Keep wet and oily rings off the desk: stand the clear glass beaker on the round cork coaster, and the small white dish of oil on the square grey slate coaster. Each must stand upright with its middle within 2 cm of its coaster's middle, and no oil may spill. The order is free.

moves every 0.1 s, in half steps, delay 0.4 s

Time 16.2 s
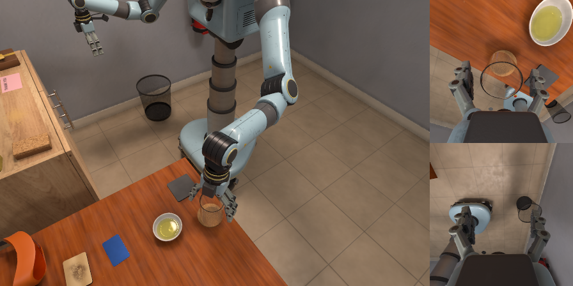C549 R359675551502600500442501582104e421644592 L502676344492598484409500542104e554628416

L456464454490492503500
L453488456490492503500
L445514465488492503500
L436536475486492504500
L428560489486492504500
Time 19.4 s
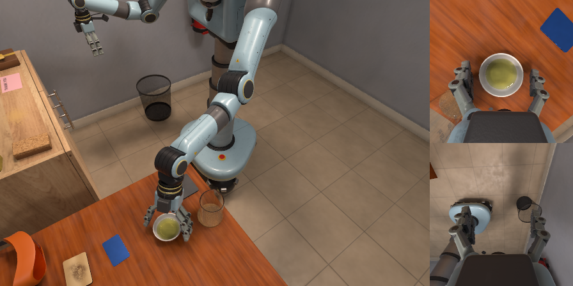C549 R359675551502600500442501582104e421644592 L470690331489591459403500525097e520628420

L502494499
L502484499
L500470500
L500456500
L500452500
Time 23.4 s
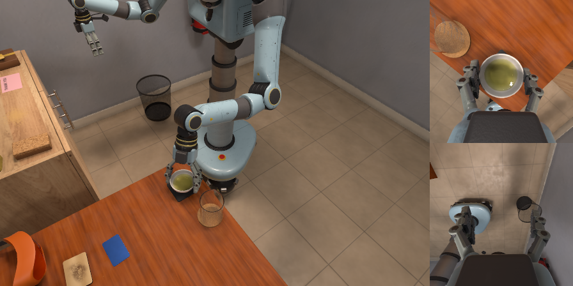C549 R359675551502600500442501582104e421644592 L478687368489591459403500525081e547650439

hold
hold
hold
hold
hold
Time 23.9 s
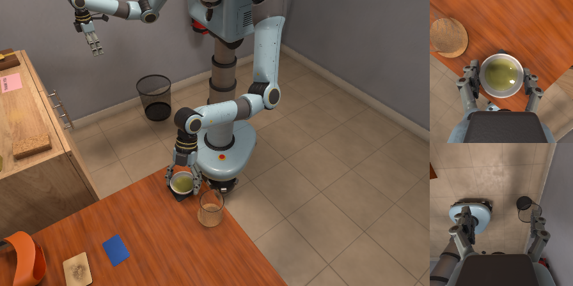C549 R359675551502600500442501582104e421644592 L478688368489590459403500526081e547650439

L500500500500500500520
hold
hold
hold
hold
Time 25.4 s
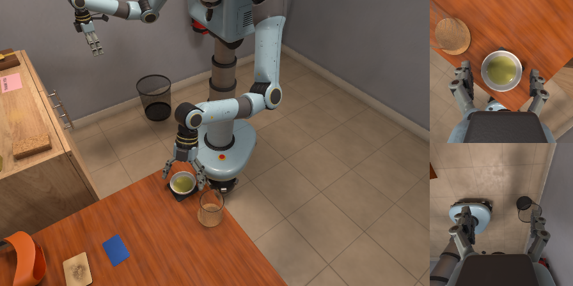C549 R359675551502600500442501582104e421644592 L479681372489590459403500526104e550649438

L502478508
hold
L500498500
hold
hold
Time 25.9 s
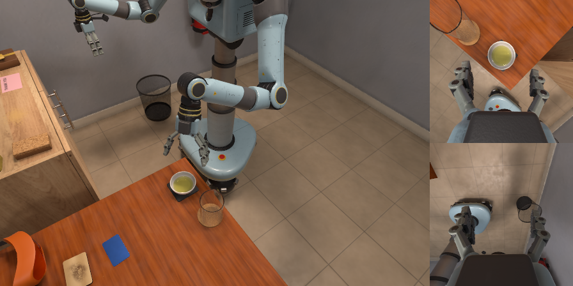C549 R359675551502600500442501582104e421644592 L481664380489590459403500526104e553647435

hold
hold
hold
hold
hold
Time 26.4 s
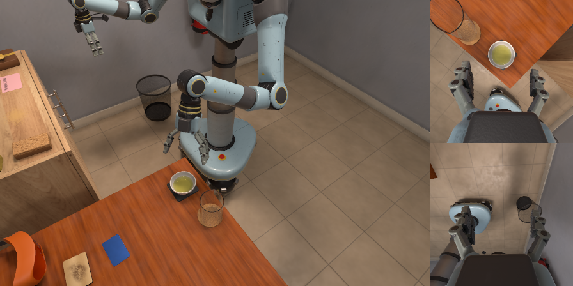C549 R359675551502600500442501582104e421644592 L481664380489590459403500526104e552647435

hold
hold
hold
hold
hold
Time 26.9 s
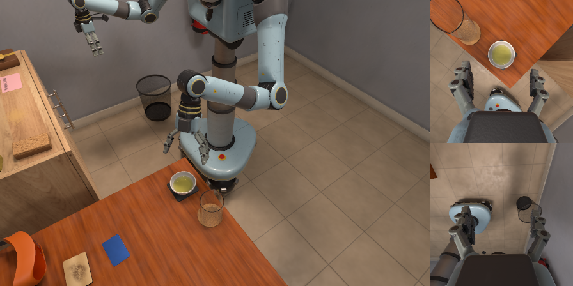C549 R359675551502600500442501582104e421644592 L481664380489590459403500526104e552647435

hold
hold
hold
hold
hold
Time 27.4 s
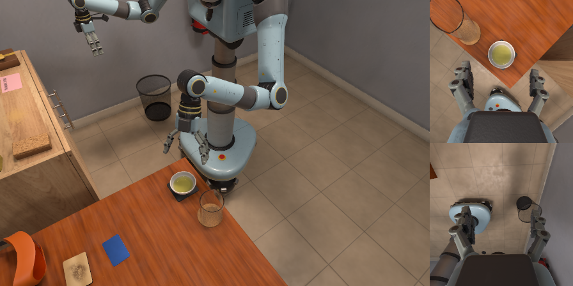C549 R359675551502600500442501582104e421644592 L481664380489591459403500526104e552647435

done
